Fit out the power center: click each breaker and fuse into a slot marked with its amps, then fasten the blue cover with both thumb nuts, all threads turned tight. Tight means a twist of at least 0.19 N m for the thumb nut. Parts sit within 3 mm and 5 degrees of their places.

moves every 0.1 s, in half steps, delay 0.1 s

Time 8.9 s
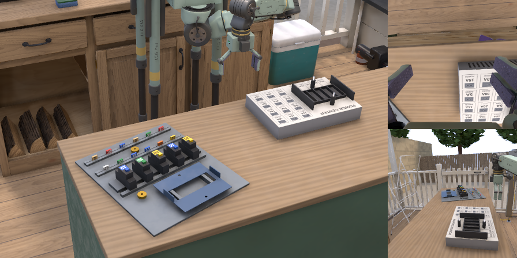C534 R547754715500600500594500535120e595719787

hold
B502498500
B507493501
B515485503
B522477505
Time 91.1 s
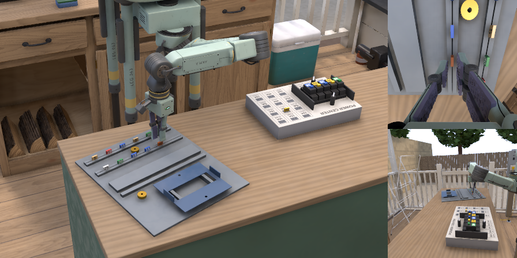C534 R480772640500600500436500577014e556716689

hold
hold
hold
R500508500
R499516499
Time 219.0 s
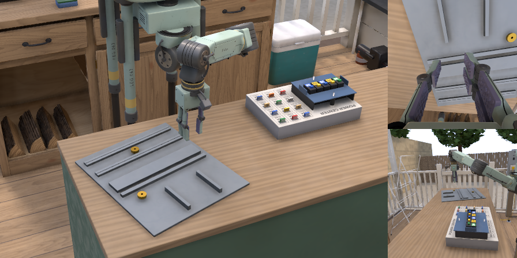C534 R503743603499600500414500449038e543706681

R412502430499498499500
R415512433499498499500
R418526435
R428552442497498500500
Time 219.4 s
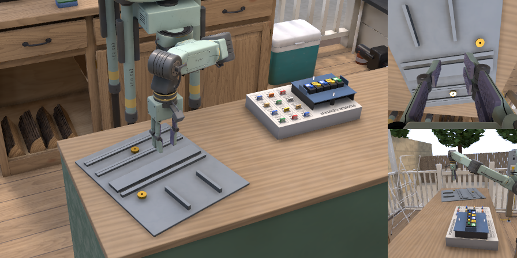C534 R485744588500600501415500448038e522709666

R439574452
R460590466
R476592478
R490586488
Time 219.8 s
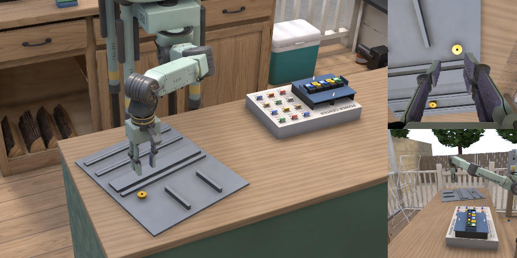C534 R472757578500600500415500447038e510716658

R497572494
R501550499500498500500
R500532500
R500516500
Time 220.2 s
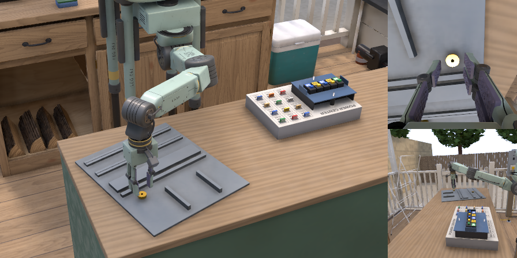C534 R470772577500600500415500447038e512723656

hold
hold
hold
R499510501
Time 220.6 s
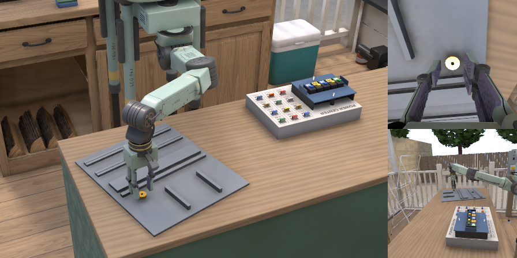C534 R470774577500600500416500446038e513724656

R500518503500502500500
R500522503
R500518500
R500512500
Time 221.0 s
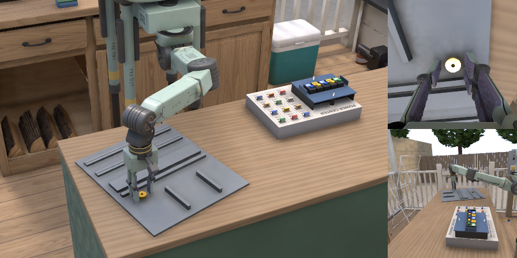C534 R470778577500600500415500447038e514725656

R500508500
hold
hold
R500500500500500500462
hold
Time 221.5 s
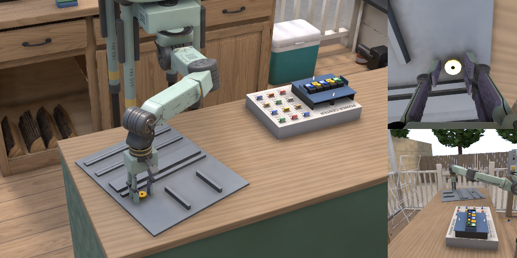C534 R470779577500600500415500447038e515726655

hold
hold
hold
hold
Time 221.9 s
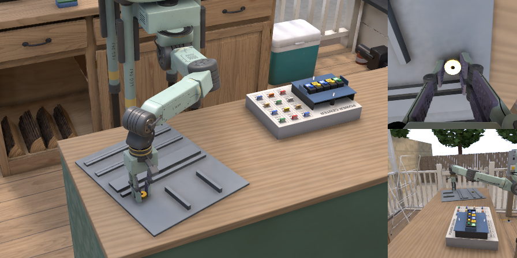C534 R470779577500600500415500447024e515726656

hold
hold
hold
hold
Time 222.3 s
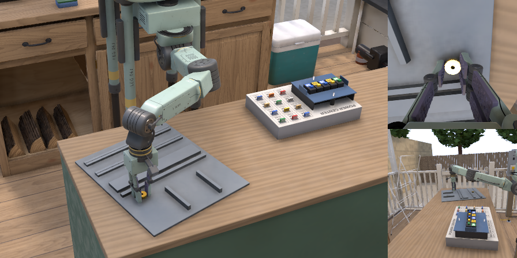C534 R470779577500600500415500447023e515726656

R500482500
R500460500
R503434503500498500500
R507414507500494500500
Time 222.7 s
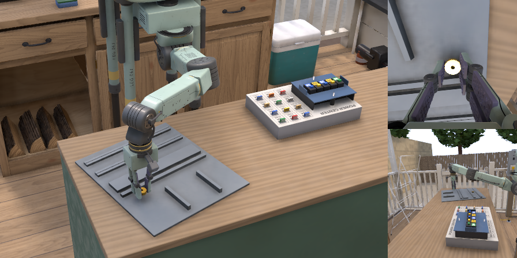C534 R470774577500600500415500447023e514724656

R520402513500490500500
R533400523500484500500
R551416536500476500500
R567434548500468500500
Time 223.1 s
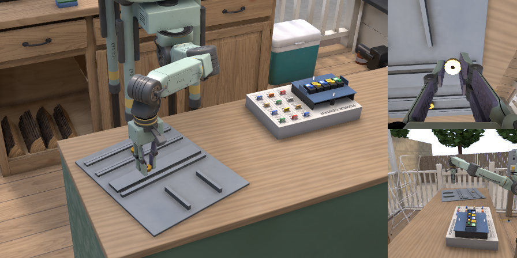C534 R475754581500600500420500440023e514715659

R582458556500462500500
R590480561503458500500
R593494564503456500500
R592500566503454500500e592504560
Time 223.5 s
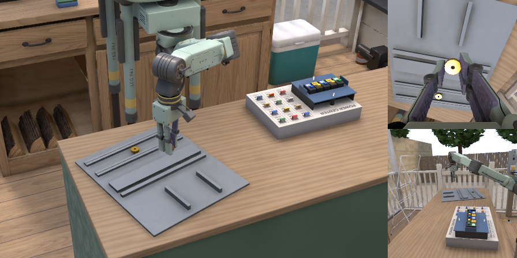C534 R492746593500600499440500420023e529708670

R592502566501456501500e587512562
R593502564501456501500e578502569
R595502566503454500500e568496577
R592500566503454500500e566514570
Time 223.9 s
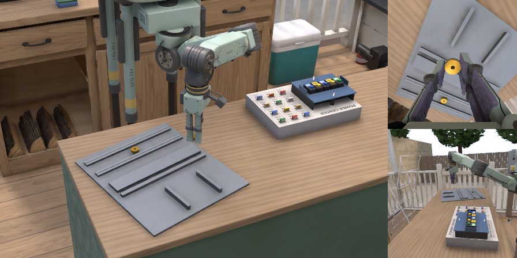C534 R511746607500600499468499405023e547707684

R593502564501454501500e564518572
R593502564500456500500e554508577
R593500564501456499500
R595500566501456499500
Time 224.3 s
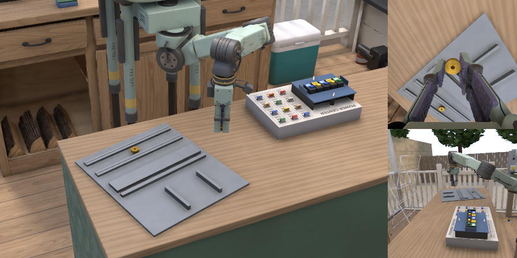C534 R530746621500600499501499400023e560709700

R593500564501456501500
R592500566501456501500
R590500564501456499500
R593500564501456499500
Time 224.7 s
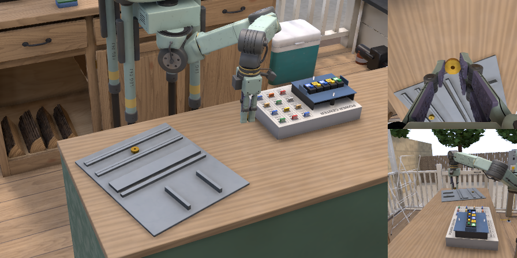C534 R549746635500600500532500405023e567708718

R592500563500456500500
R593500564500454500500
R592500566500454500500e507504566
R592500566501456499500e505506559
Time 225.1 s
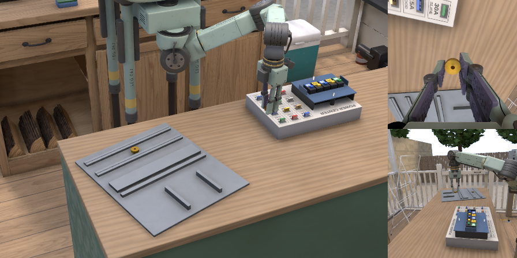C534 R569746648500600499561499421023e569707734

R592500563501456499500
R593498564501456499500e506516546
R593498564500456500500e510528539
R593502564500456500500e506522538
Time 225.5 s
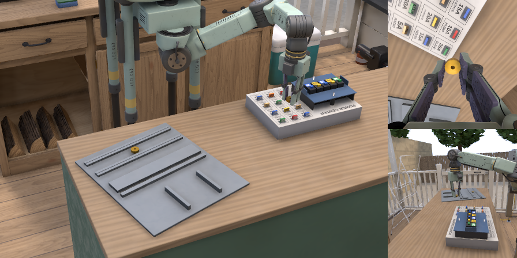C534 R587746662500600500583499444023e570709746

R592502566500456500500e500506533
R590500564501456499500e495500528
R590500564501456499500e498504523
R592502563501456499500e499504516
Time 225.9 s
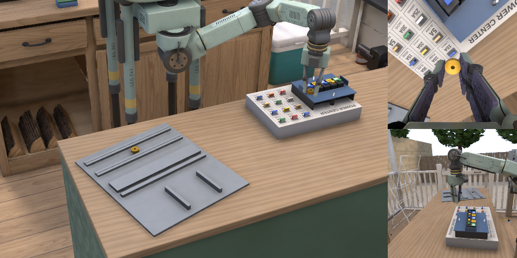C534 R607746676500600500596500473023e570712753

R587504562500458500500
R580510558500460500500
R564518546501468499500e497498506
R547526532501478499500e499500504
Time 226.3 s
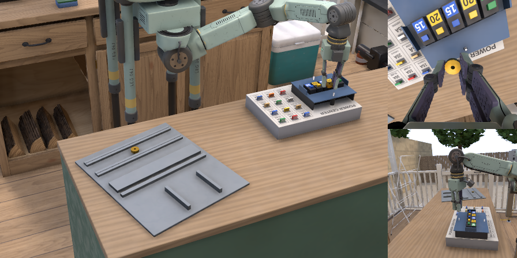C534 R624748689499600500600501503023e570714756

R526528516500488497500
R510528507
R500516500
hold
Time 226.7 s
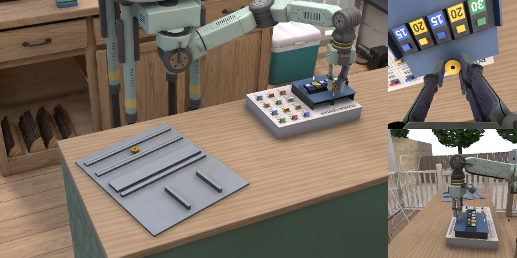C534 R629754692500600500599500511023e570715757

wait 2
R500504497
R500508497
R500512500
R500512500
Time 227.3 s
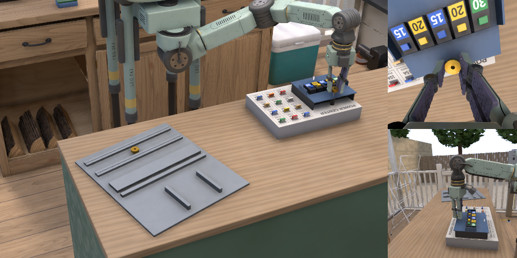C534 R629755692500600500599500511023e571715757

R500512500
R500510500
R500506500
hold
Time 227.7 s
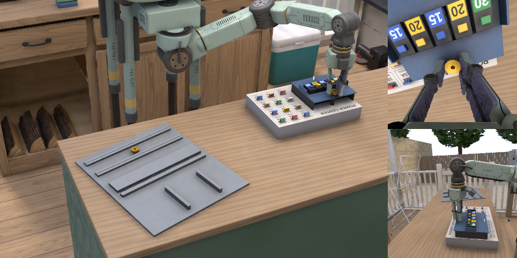C534 R629757692500600500599500511023e571716758

hold
R500502500500528500500
R500502500500560500500
R501502501500588500500
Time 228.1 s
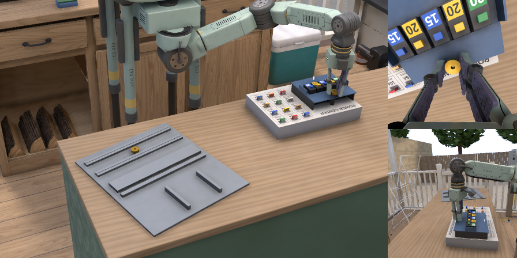C534 R629757692500600500600500498023e571717758

R501502501500606500500
R501502501500614500500
R501502501500616500500
R503502500500618500500
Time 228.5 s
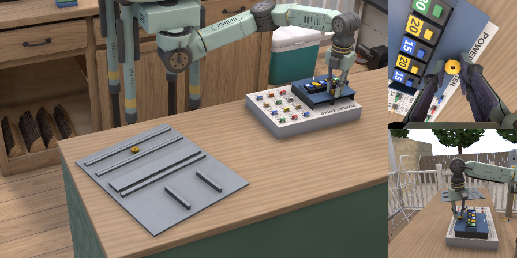C534 R629757692500600500571500430023e572719758

R503502500500616500500
R503502500501618499500
R503502500501616499500
R501502499500618500500
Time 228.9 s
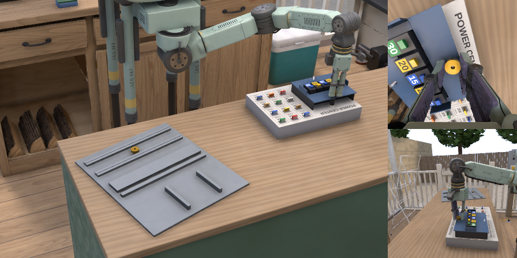C534 R629757692500600500496500400023e573722758

R501502499500616500500e499496499
R501502499500614500500
R503502497500618500500
R501502499500618500500
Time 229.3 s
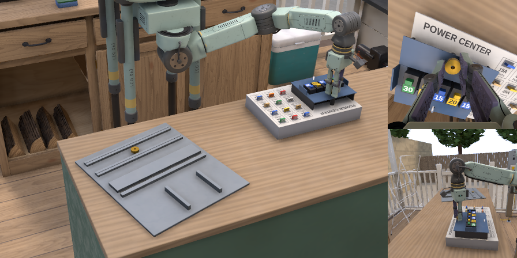C534 R629757692500600500423500436023e573722758

R500502497499616499500
R500502497500618500500e497490500
R500502497500616500500
R500502497500616500500
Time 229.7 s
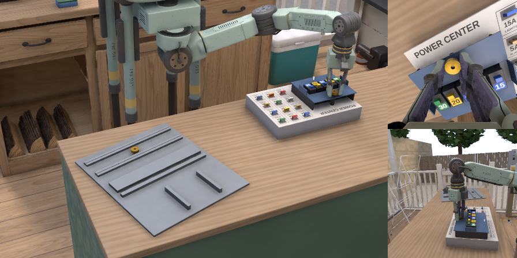C534 R629757692500600500401500514023e573723757

R500502497500618500500
R499502499499616499500
R499502499500616500500e495492506
R499502499500616500500
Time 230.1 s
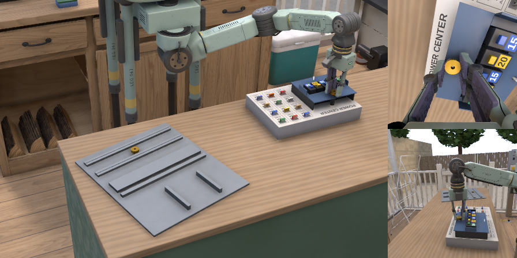C534 R629757692500600500445500583023e574724757

R499502499500616500500
R499502499500616500500
R499502499500616500500
R499502499500600500500
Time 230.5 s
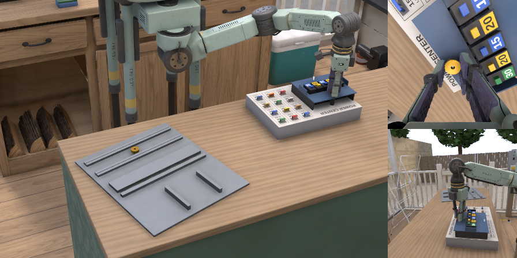C534 R629757691500600500525500597023e574724757

R499502499500576500500
R500502500500544500500
hold
hold
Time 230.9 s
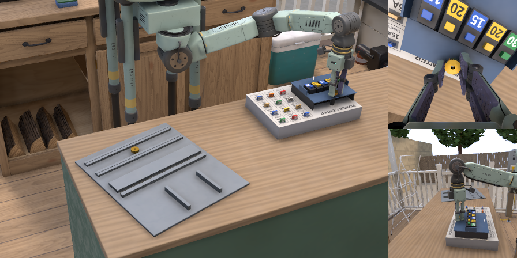C534 R629757692500600500565500576023e574725757

hold
R500502500500500500511
hold
hold
hold
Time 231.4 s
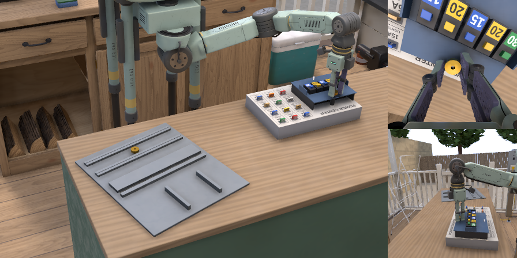C534 R629758691500600500566500575029e574725757

hold
hold
R500500500500484500500
R500498500500456500500
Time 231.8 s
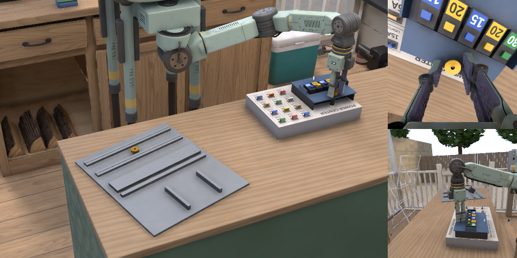C534 R629758692500600500565500576034e574725757

R500498500500424500500
R500498500500398500500
R500500500500384500500e493482502
R501500499500380500500
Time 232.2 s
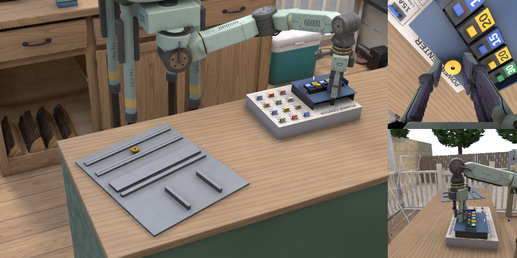C534 R629757691500600500512500599034e574724757

R501500501500378500500
R500498500500378500500
R500500500500378500500
R500500500499378499500
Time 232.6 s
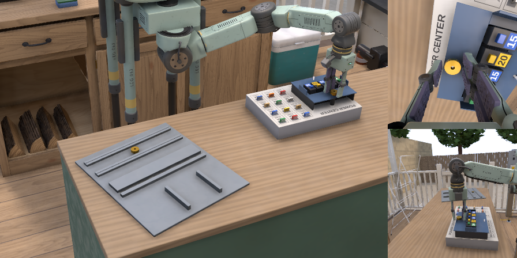C534 R629757691500600500431500572034e572720757

R501500501499380499500
R501500501500380500500
R500500500500376500500
R500500500500378500500
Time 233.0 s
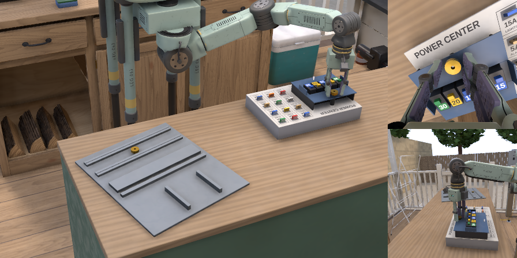C534 R629757692500600500400500494034e571717758

R500500500500378500500
R500500500500380500500e499498501
R500500500500378500500
R499500501500378500500
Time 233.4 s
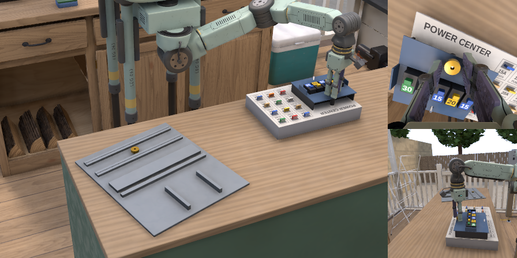C534 R629757691500600500441500419034e570715757

R499498501500378500500e500504503
R500500500499380499500
R500502500499380499500e500500503
R499500499500378500500e500504503
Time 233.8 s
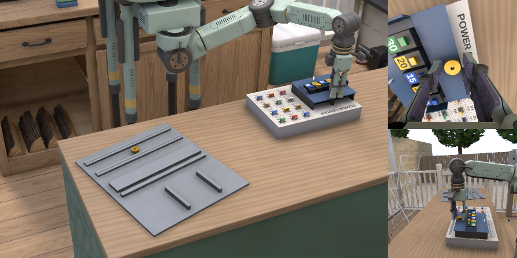C534 R629757692500600500524500403034e570715758

R499500499500380500500e504508498
R500502500500378500500
R500498500500378500500e499496499
R500498500500380500500e501502499
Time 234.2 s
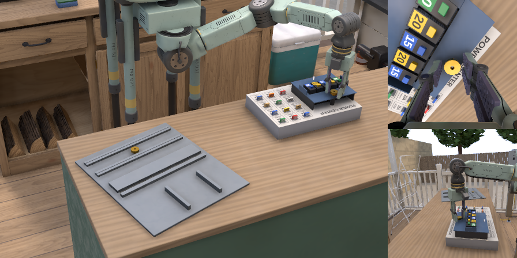C534 R629757692500600500590500456034e570715758

R501500499499390501500
R500502500500406500500
R500500500500438500500
R500500500500470500500
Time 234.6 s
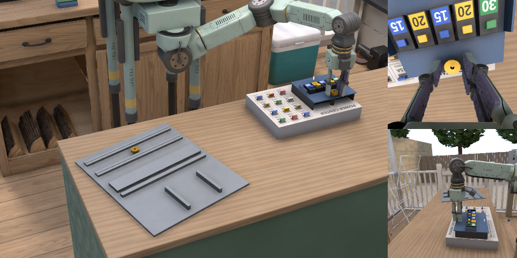C534 R629757692500600500596500528034e570714758

R500500500500492500466
hold
hold
hold
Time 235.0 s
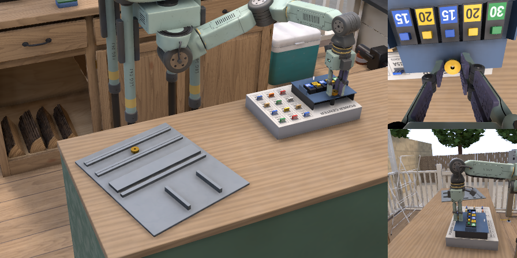C534 R629757692500600500594500535024e570713758

hold
hold
hold
hold
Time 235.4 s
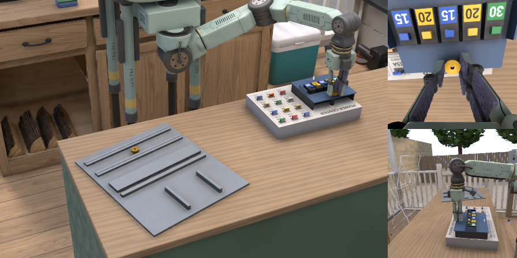C534 R629757692500600500594500534023e569713758

R500500500500516500500
R500500500500544500500
R500500500500574500500
R500500500500600500500
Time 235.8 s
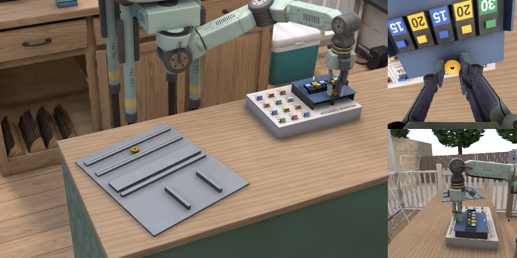C534 R629757692500600500599500514023e570714758

R500500500500616500500
R500500500500624500500
R500500500500624500500
R500500500500620500500
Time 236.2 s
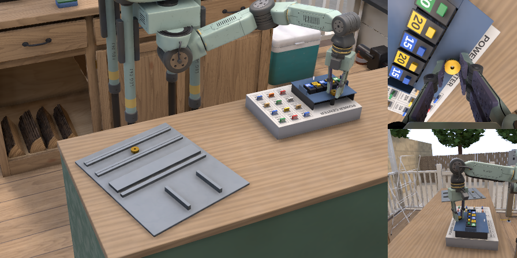C534 R629757692500600500577500437023e571717758

R500500500500622500500
R500500500500620500500
R500500500500620500500
R500500500500622500500
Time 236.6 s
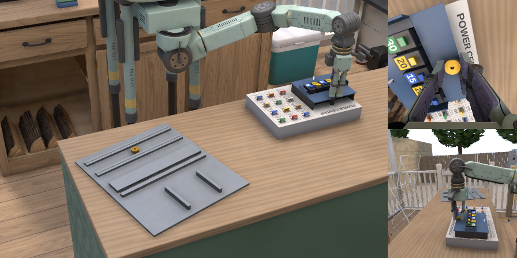C534 R629757692500600500501500400023e572720758

R500500500500622500500
R500500500500624500500
R500500500500622500500e500500500
R501500499500620500500
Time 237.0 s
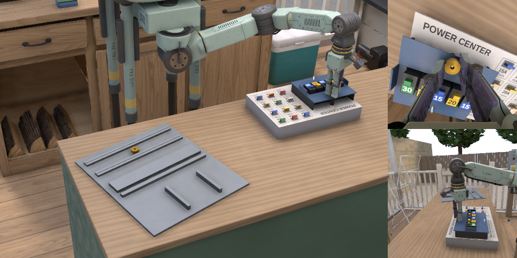C534 R629757692500600500424500435023e573723758

R501500499500624500500
R501500499500622500500
R501500499500622500500e500502500
R501500499500622500500e494484500
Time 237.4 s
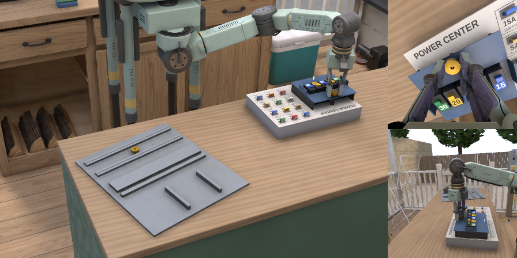C534 R629758692500600500402500518023e574724757

R501500499500622500500
R501500499500622500500
R501500499500622500500
R500500497500620500500e500502500
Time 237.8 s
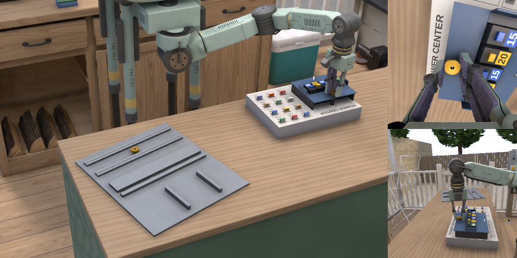C534 R629758692500600500451500587023e573723757

R500500497500622500500e496490502
R499500499500622500500
R500500500500610500500
R500500500500592500500
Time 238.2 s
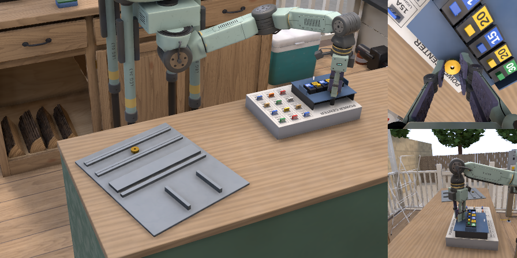C534 R629758692500600500535500594023e573722758

R500500500500564500500
R499500499500532500500
hold
hold
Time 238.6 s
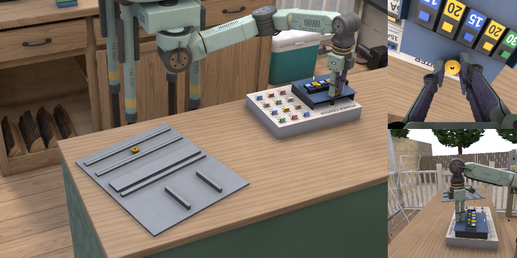C534 R629758692500600500567500574023e574724758

R500500500500500500511
hold
hold
R500500500
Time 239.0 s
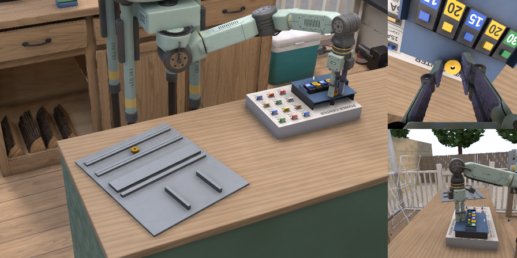C534 R629758692500600500568500574034e574724758

R500500500500494500500
R500500500500470500500
R500500500500440500500
R500500500500410500500
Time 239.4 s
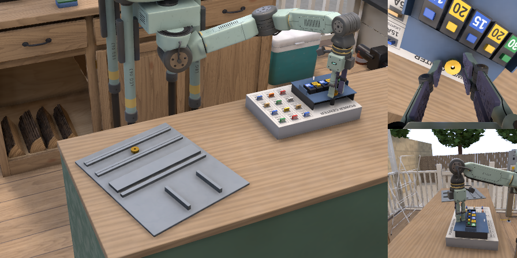C534 R629758692500600500557500582035e574724758

R500500500500390500500
R500500500500380500500
R501500501499378499500
R501500501499376499500
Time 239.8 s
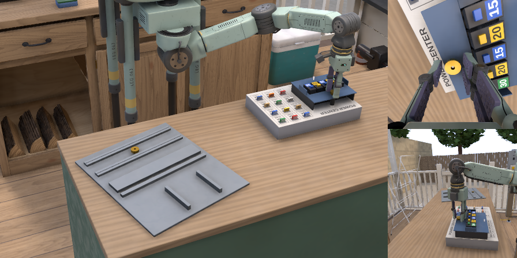C534 R629758691500600501482500598035e573722758

R500500500500376500500
R500500500499376501500e493480499
R501500499500378500500
R501498501500376500500
